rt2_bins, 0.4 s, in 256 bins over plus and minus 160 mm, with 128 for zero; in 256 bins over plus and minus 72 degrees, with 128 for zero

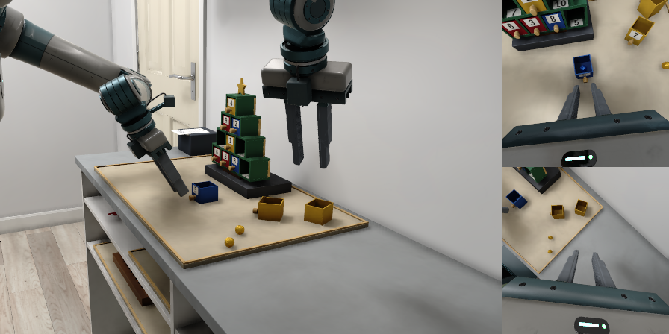R 562 -439 207, 31 22 -93, 58 -82 0, 34. L 481 -47 49, 50 0 -86, 0 -100 0, 28. Base. Camera 85 -1043 395, 49 83 -26, 86 -50 3

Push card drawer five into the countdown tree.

0 128 128 128 128 128 128 187 146 126 111 128 128 129 199 128 128 128
